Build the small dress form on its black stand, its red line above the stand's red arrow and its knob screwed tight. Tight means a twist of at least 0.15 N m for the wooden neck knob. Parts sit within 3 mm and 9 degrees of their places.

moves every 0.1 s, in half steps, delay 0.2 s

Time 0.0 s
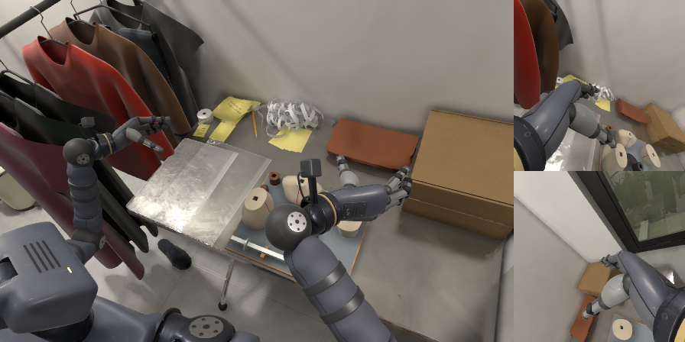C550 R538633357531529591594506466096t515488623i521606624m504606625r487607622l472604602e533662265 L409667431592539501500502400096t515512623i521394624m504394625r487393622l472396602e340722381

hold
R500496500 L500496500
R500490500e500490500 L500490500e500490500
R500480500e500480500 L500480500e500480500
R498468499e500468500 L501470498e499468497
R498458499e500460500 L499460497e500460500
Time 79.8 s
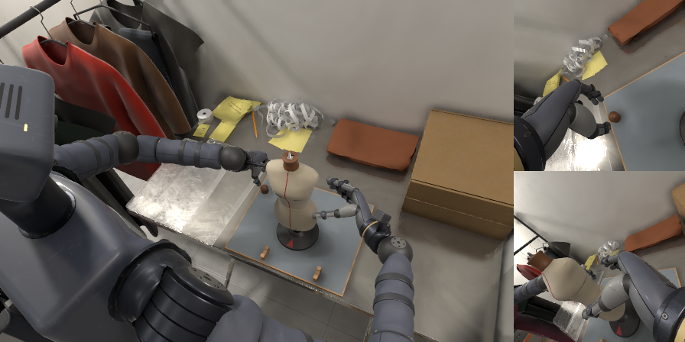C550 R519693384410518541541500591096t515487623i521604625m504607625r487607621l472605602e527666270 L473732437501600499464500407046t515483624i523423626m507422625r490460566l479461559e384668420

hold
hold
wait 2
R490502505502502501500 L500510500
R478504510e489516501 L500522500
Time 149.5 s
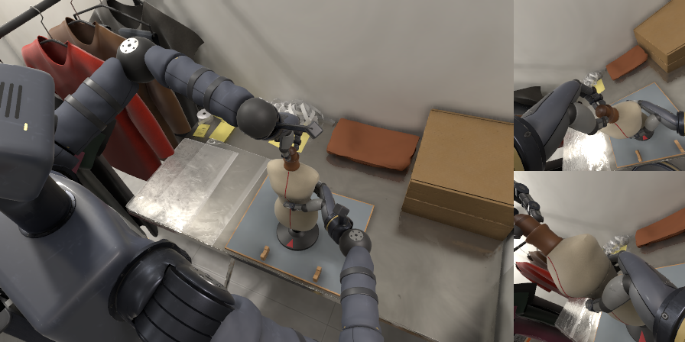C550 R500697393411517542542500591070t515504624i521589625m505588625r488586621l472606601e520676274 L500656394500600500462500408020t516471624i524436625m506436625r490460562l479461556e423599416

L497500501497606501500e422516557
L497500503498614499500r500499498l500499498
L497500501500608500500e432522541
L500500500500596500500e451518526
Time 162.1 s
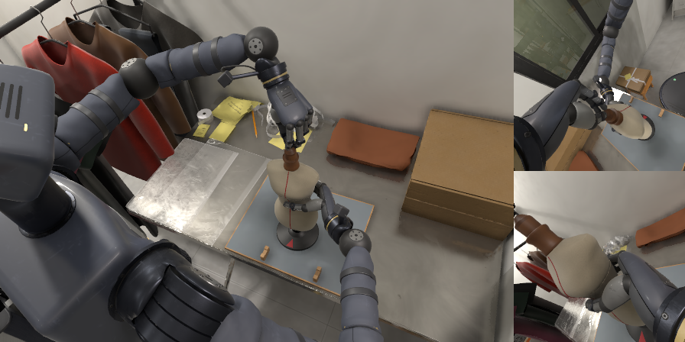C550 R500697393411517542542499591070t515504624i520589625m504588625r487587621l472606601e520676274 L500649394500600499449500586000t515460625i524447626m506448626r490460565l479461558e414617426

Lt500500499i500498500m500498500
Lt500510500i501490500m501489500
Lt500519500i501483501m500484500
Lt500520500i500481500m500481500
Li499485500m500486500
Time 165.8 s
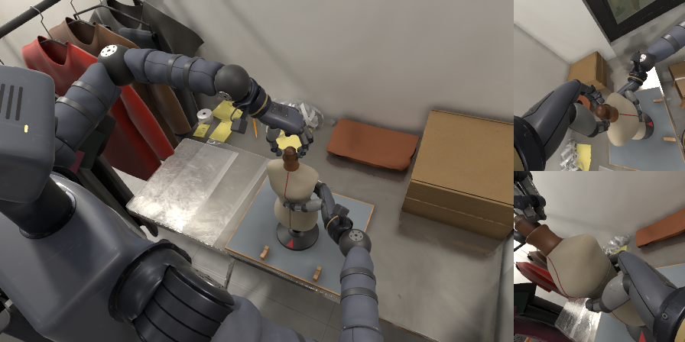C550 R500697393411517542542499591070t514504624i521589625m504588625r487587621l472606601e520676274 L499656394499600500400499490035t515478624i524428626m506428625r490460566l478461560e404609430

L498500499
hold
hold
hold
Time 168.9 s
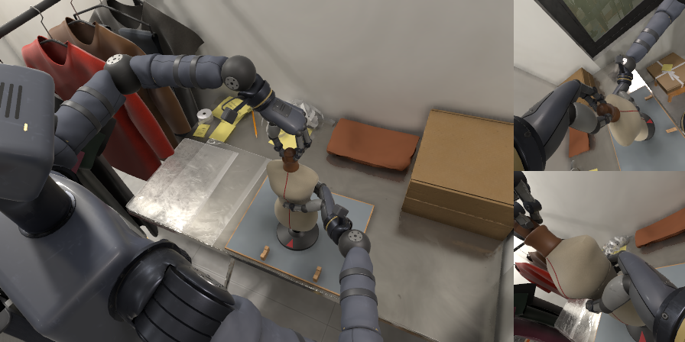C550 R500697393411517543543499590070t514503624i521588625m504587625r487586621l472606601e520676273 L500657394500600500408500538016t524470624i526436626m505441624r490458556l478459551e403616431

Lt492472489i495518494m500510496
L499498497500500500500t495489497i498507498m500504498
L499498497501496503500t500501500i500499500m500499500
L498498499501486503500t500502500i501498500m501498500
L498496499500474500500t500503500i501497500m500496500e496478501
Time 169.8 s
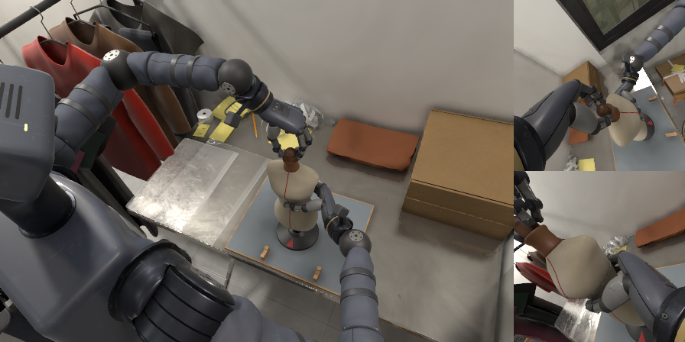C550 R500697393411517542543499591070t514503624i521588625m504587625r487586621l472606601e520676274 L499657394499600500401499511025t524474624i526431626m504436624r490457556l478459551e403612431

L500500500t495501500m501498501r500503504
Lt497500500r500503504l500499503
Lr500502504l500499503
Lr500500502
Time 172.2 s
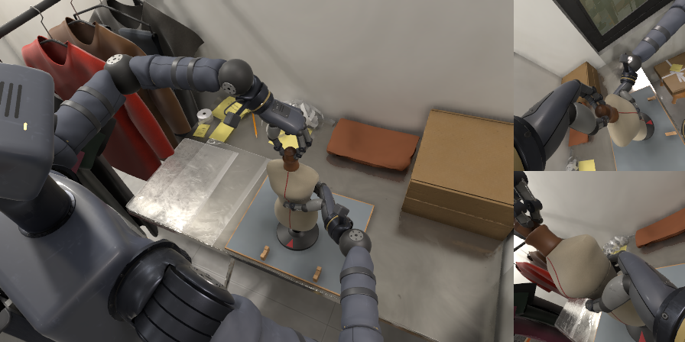C550 R500697393411517542542499591070t515503624i521588625m504587625r487586621l472606601e520676274 L499657394500600500403500526019t517470624i524436625m505437625r490459557l479459552e403616431

Lr499499499
L500498500500504500500t500468486l500499499
L498498499500524500500m500518492r500499499
L498498499500544500500
L500498500498536499500
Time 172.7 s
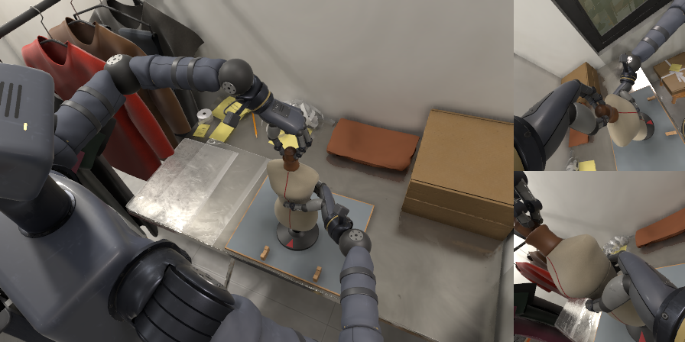C550 R500697393411517542542499591070t515503624i521589625m504588625r487586621l472606601e520676274 L499657394500600500405500532019t517470624i523436625m505437625r490459557l478458551e403617431

L501498498498516499500t496468485m500516492r499498499
L499498497500504500500
Lt493468485m500515493
Rt503520499r499497500 L497498497500504500500
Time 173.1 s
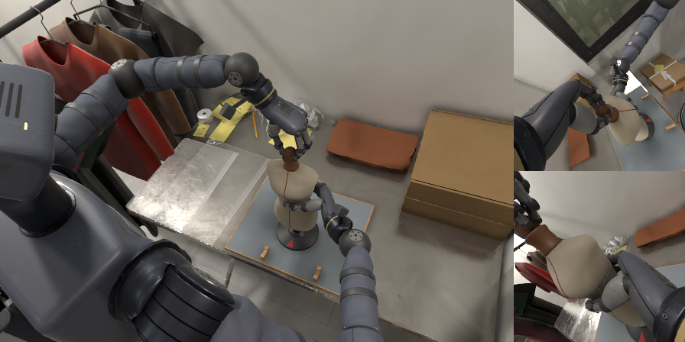C550 R500697393411517542543499590070t515503624i521589625m504588625r487586621l472606601e520676273 L500657394500600500411500546018t521470623i523435625m505438625r490457556l478458551e404619431

L499498497500522500500
L498498499500542500500t492468486
L499498497500536500500
hold
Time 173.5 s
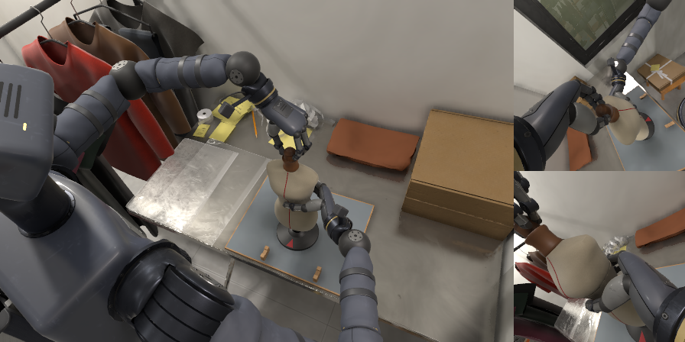C550 R500697393411517542543499590070t515503624i521588625m504587625r487586621l472606601e520676273 L499657394500600500419500559018t518470623i523434625m505439625r489457556l478458551e406621430

hold
hold
L498496499499500502500t498482494i499511497m500507497
L498496499499494502500t500498500i500501500m500501500
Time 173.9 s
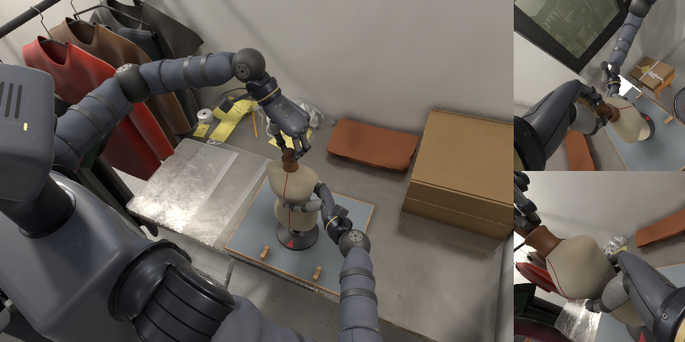C550 R499697393411517542543499590070t514503624i521588625m504587625r487585621l472606601e519676273 L499657394500600500423500564017t515470623i523434625m505440624r489457556l478458551e407622430

L499496497500484500500t500501500i500499500m500499500
L499496497502472501500t500502500i500497500m500497500e487480506
L498496499502454501500t500503500i500496500m500496500
L498496499500438500500t501506500i500493500m500491500r500501502l500501501
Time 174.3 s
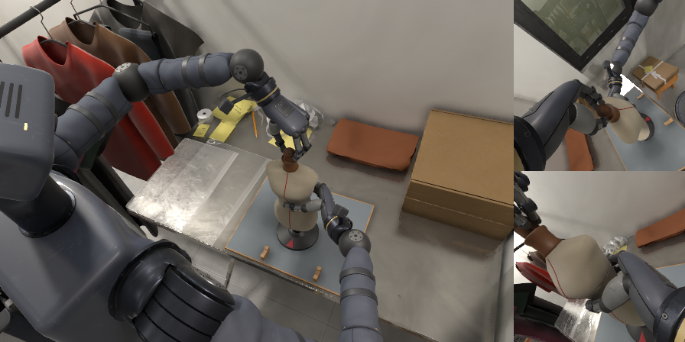C550 R500697393411517542542499591070t514503624i521588625m504587625r487586621l472606601e520676273 L500657394500600500416500555022t514472624i523433625m505438625r489457556l478458551e405620430

L498498499500430500500t501506500i500495500m501491500r500502504l500502504
L500500500500434500500t501504500i501499500m501492500r501503505l501503504
L500500500500458500500m501497500r500501506l501502505e501474498
L500500500500484500500r500501503l501500503
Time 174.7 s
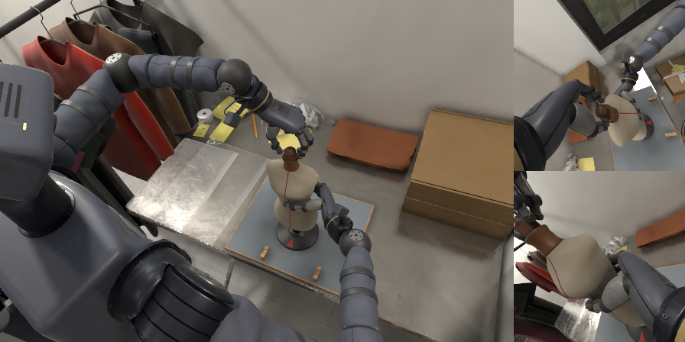C550 R500697393411517542542499591070t515503624i521589625m504588625r486586621l472606601e520676274 L499656394500600500401500511036t515478624i523427625m506428625r490459559l478460554e403614431

L500498500m500501500r500500502l500500503
Lr500500502
Lr500500502l500500502
Lr500500502
Lr500500502l501500501
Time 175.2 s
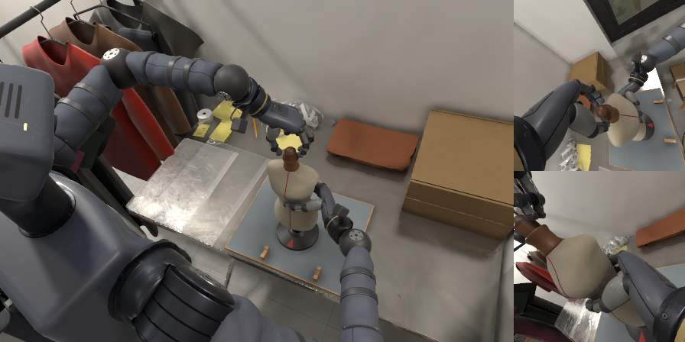C550 R500697393411517542542499591070t515503624i521589625m504588625r486586621l472606601e520676274 L499656394500600500400500504036t515479624i524428625m506428625r490460564l478461559e403612431

Ll501500501
hold
L499502497
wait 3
Lt500496500i500504500m500504500
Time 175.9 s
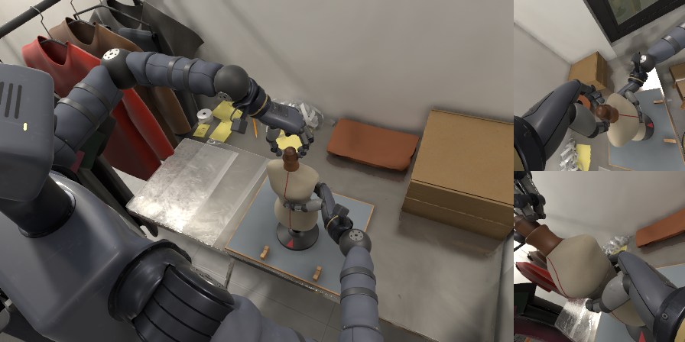C550 R500697393411517542542499591070t515503624i521589625m504588625r486586621l472606601e520676274 L499656394500600500400500504036t515479624i524428625m506428625r490460566l479461560e403612431

hold
Li500504500m500504500
Lt500497500i500504500m500504500
Li500504500m500504500
Lt500497500i500504500m500504500
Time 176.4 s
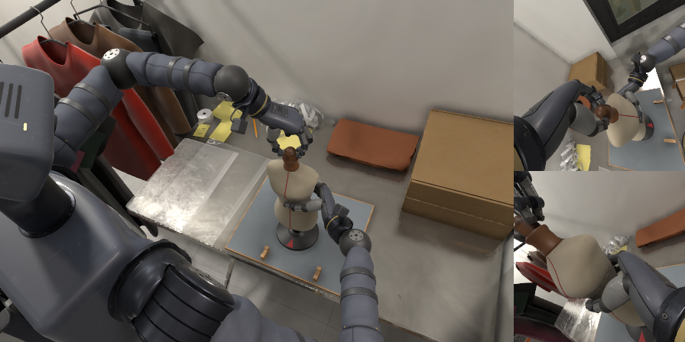C550 R500697393411517542542499591070t515503624i521589625m504588625r486586621l472606601e520676274 L499656394500600500400500504026t515474624i524434625m506433625r490460566l479461560e403612431

Lt500500501i500505500m500499500
Lt500494499i499503499m500503499
Lt502479494i498509497m500509496r500500498l500500498
Lt502473491i498511496m499513495r500500497
L498498499500504500500t502479493i499510497m500510496l501500497
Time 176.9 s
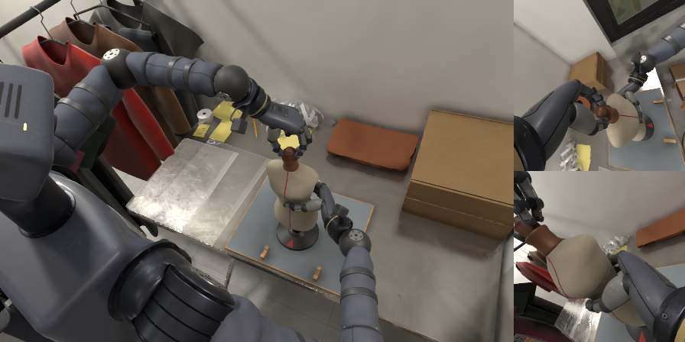C550 R500697393411517542542499591070t515503624i521589625m504588625r486586621l472606601e520676274 L499657394500600500400500504022t515472624i524436625m506435625r490460565l479461559e403612431

L498498499500510500500t502477492i498511496m499511496r500500497
L500500500500528500500r500500497l501499497
Rt502520500m500494499r501497500 L500500500500554500500
L500498500500554500500r500500497l500500498
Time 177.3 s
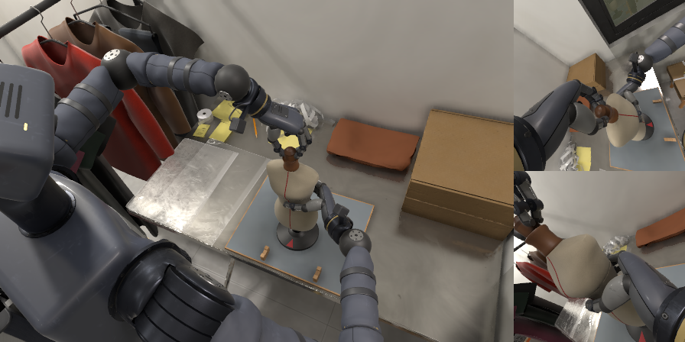C550 R500697393411517542542499591070t515503624i521589625m504588625r486586621l472606601e520676274 L499657394500600500402500519019t517470624i523436625m505436624r490460561l479460555e403614431

L498498499500530500500t499477491i499513496m501511496l500500498
Lt497473489i499515495m501512495r500499497l500500498
L499498497t497470487i498517494m500513494l500499498
Lt497469486i497518493m500514493r500499498l500499498
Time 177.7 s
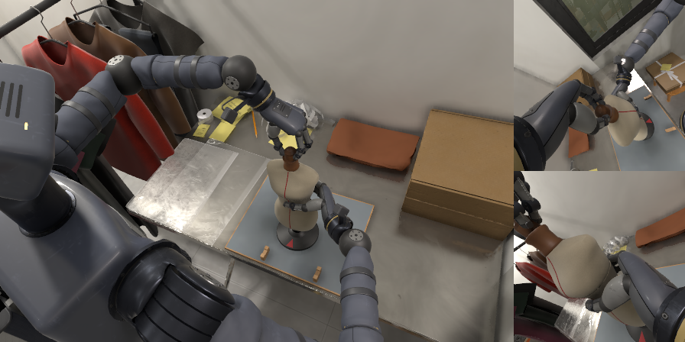C550 R500697393411517542543499591070t515503624i521589625m504588625r487586621l472606601e520676273 L499657394500600500407500538018t520470624i524436625m506437624r490460559l479460553e404617431

L500498500500504500500t496469486r500499498
L498498499500518500500l500499499
L498498499500528500500
L499498497500520500500t495470486r499498499
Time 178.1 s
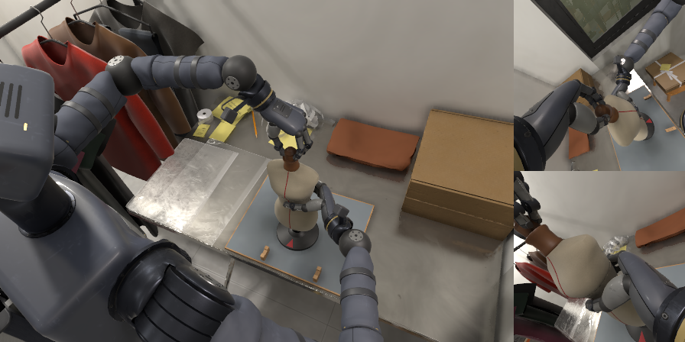C550 R500697393411517542543499590070t515503624i521589625m504588625r487586621l472606601e520676273 L499657394500600500409500542018t520469623i523436625m506437624r490458556l478459551e404618431

hold
Lt492470486
hold
L498498499
Lt491470487m500514494
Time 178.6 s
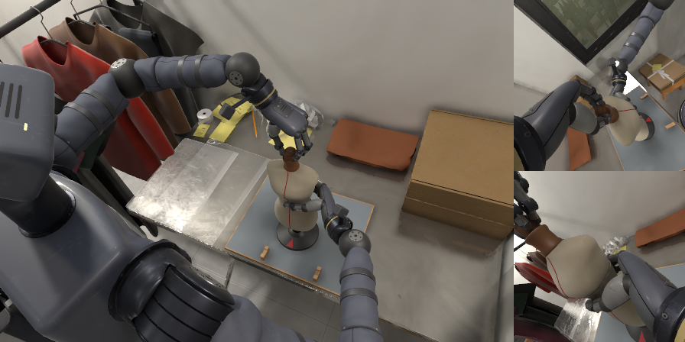C550 R500697393411517543543499590070t515503624i521589625m504587625r487586621l472606601e520676273 L500657394500600500413500549018t521469623i523436625m506437624r490457556l478458551e405619431

hold
L498496499t490470486
hold
Lt489470486i499517494
hold
Lt491471487i498516494m500513494
L498498499t495486495i498508497m500507497
Lt502501500i499498500m500502499
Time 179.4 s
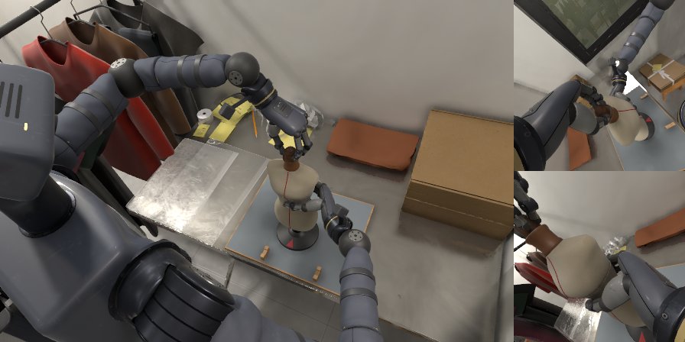C550 R500697393411517543543499590070t515504625i520589625m504588625r487586621l472606601e520676273 L499657394500600500413500549017t518469623i525438624m505435625r490457556l478458551e405619431

Rt500519499i501489500 Lt503502500i499496500m501500499
Lt502503500i499495500m501499499
Lt500503500i499496501m500497500
L498498499500502500500t498509500i500491500m500492500r500502502l500501502
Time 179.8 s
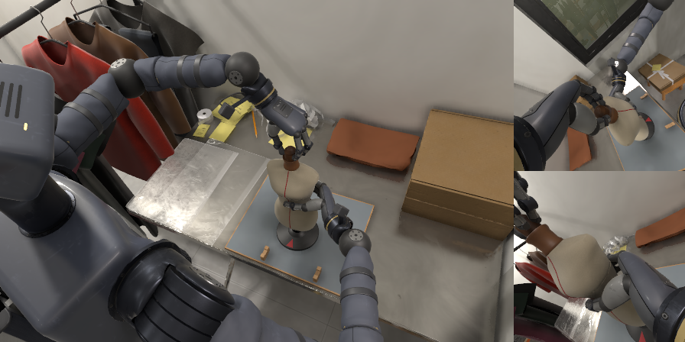C550 R500697393411517542542500591070t515504624i521589625m504588625r487586621l472606601e520676274 L499657394500600500413500550023t521472623i523434625m506434625r490457556l478458551e405619431

Lt496511501i500492501m500489501r500501504l501502503
Lt496509501i500493500m501492500r500502507l501502505
Lt496504500i500497500l500501503
Lt498501500r500501503l500500502
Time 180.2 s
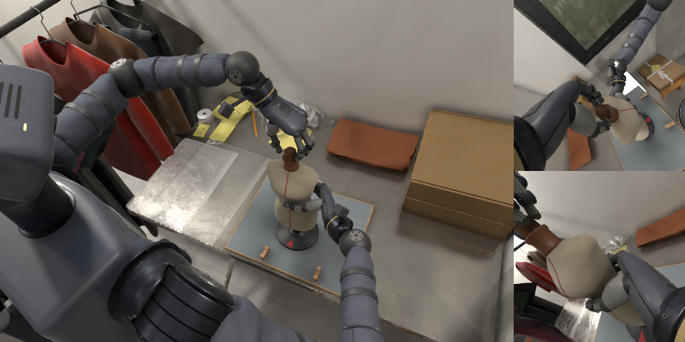C550 R500697393411517542542500591070t514504624i521589625m504588625r487586621l472606601e520676274 L499656394500600500414500551042t518482624i523425625m506424625r490458559l478460554e405619431

L501494498r500500502l500500502
L501482498t499500500r500500502
L500466500
L498452499r500500502l501500502e505468497
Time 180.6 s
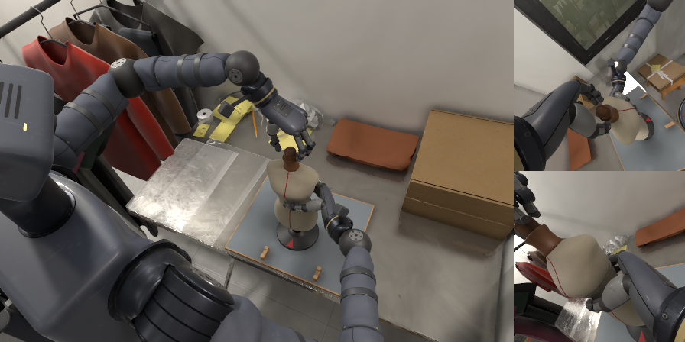C550 R500697393411517542542500591070t514504624i521589625m504588625r487586621l472606601e520676274 L499655394500600500414500551044t516483624i523424625m506423625r490459563l478460557e405618431

L498454499
L498466499
L500482500r500501501
L500492500
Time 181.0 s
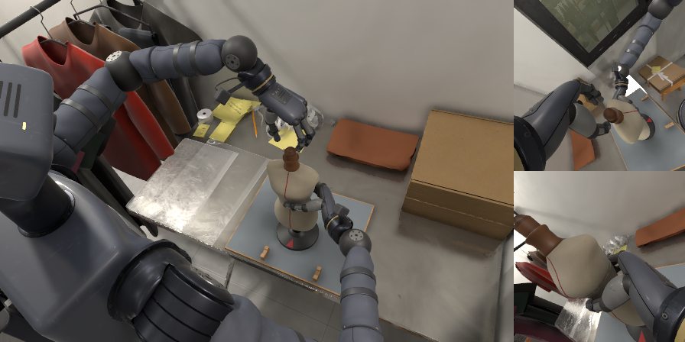C550 R500697393411517542542500591070t514504624i521589625m504588625r487586621l472606601e520676274 L499646394500600500414500551044t515483624i523424625m506423625r490459565l479461559e405613430

Rt502520499i499490500m501494499 L500498500
hold
Rt502518499
Rt501509501i500495501m500497500r500499500
Rt500499500i501500500m499500500r500501500
Rt500498500i501502500m500502500r500502500l500502499
Rt500498500i500503500m500503500r500503500l500503498
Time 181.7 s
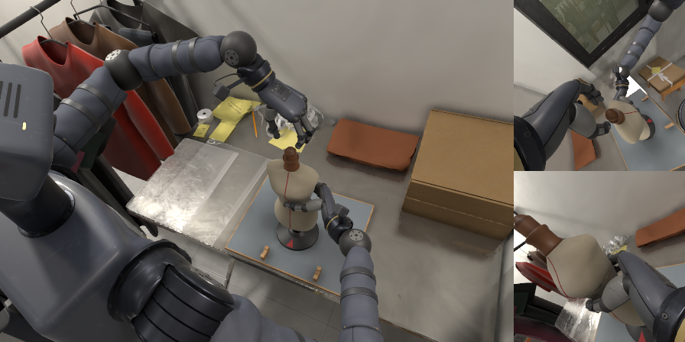C550 R500697393411517542542500591072t514502624i521590625m504588625r487587621l472606601e520676274 L499645394500600500414500551044t515483624i523424625m506423625r490460566l479461559e405613430

Rt500497500i500504500m500504500r500504500l500505497
Rt501492500i500509500m500509500r500511500l500508494
Rt501486498i500515498m500517499r500519499l499511490
Rt501483495i500518495m500520496r500521496l498513487
Rr500515496
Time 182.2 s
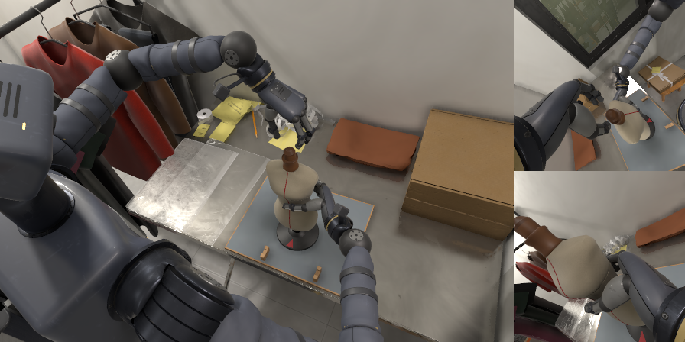C550 R500697393411517542542500591091t515493624i521600625m504599625r487599622l472615594e520676274 L499645394500600500414500551044t515483624i523424625m506423625r490460566l479461559e405613430

Rl498506494
Rl500499500
Rl501497504
R509498497l502496505 L487498502
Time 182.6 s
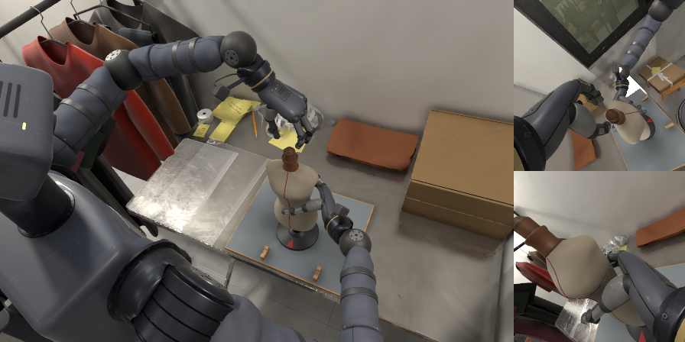C550 R500697393411517542542500591096t515481619i521613621m504613621r487613618l470623586e520676274 L499645394500600500414500551044t515483624i523424625m506423625r490460566l479461559e405613430

R525498489l501497503 L469496505
R545496479l501494506 L442494509
R561494469l501494506 L416492512
R573494465l500495504e515482486 L400490516e408498524
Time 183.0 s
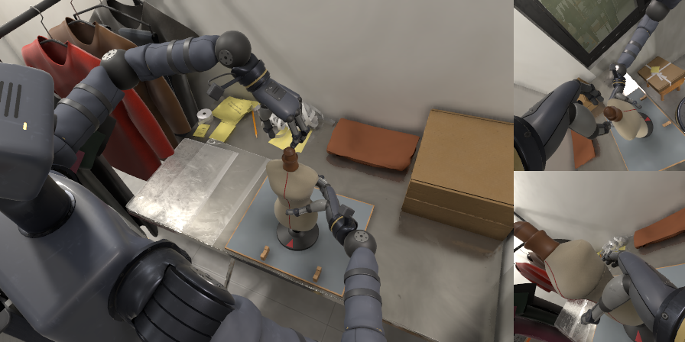C550 R505696390411517542542500591096t515481619i521613621m504613621r487614618l472617592e520675272 L493645395500600500414500551044t515483624i523424625m506423625r490460566l479461559e400613433

R577494464l500497503e516482489 L396490514e403496521
R576492466e515484494 L398490515
R576492466l500499501e506494500 L400492516
R564496471e501500503 L416492512
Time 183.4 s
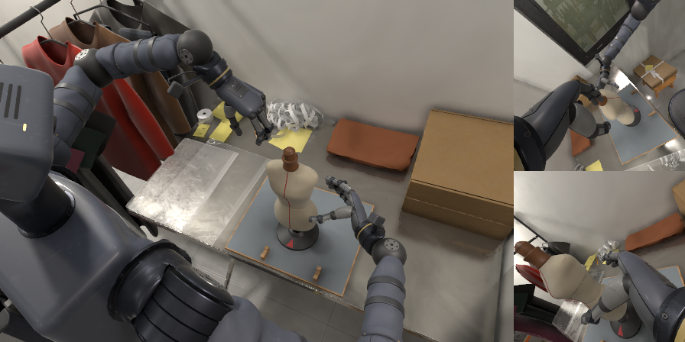C550 R521695383411517542542500591096t515481619i521613621m504613621r487614618l472612597e523671270 L472643398501600500414500550044t515483624i523424625m506423625r490460566l479461559e379613437

R545498479 L439494507
R525498489 L465496503
hold
L500500500499500502500
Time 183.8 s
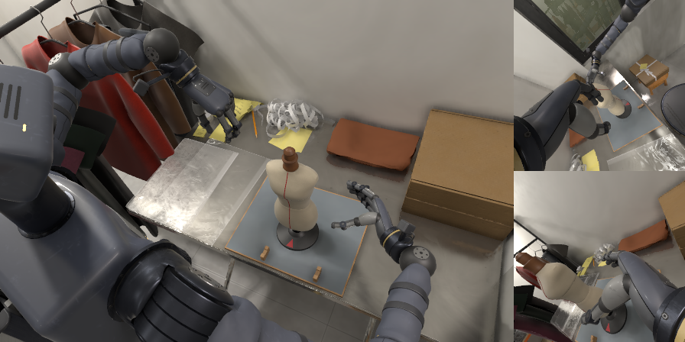C550 R531694378411517542542500591096t515481619i521613621m504613621r487614618l472611598e524671270 L458641400501600500414500550044t515483624i523424625m506423625r490460566l479461559e366614437

R500500500
hold
hold
hold
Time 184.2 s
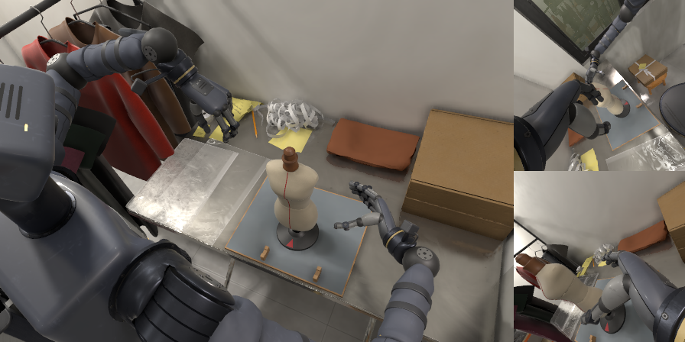C550 R531694378411517542542500591096t515481619i521613621m504613621r487614618l472611598e524671270 L458641400500600500414500550044t515483624i523424625m506423625r490460566l479461559e366614437

R498500499
L500500500
hold
hold
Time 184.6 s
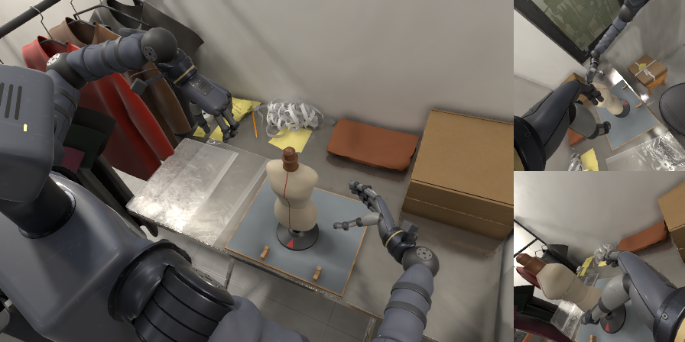C550 R531694378411517542542500591096t515481619i521613621m504613621r487614618l472611598e524671270 L458641400500600500414500550044t515483624i523424625m506423625r490460566l479461559e366614437

hold
hold
hold
hold
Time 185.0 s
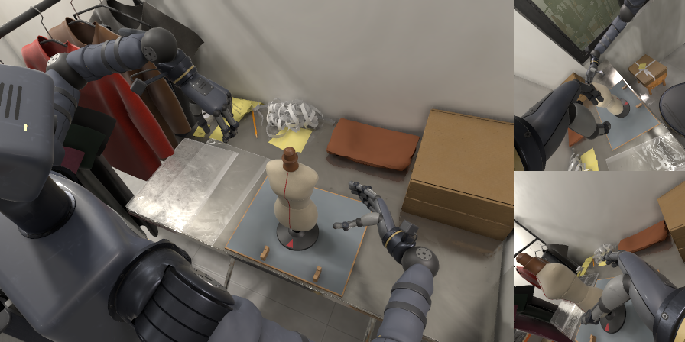C550 R531694378411517542542500591096t515481619i521613621m504613621r487614618l472611598e524671270 L458641400500600500414500550044t515483624i523424625m506423625r490460566l479461559e366614437

done
